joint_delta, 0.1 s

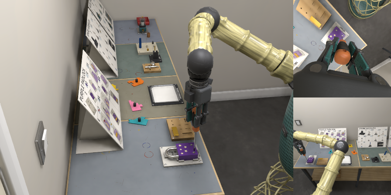R joints 116 17 91 103 -62 -93 -131, 580 133 205, -2 0 -100, -62 79 1, 31. Torso joints 479. Base. Camera 679 1081 930, 7 -83 -56, -100 -8 -1

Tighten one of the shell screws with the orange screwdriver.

R498499496502496505501490 B500500500
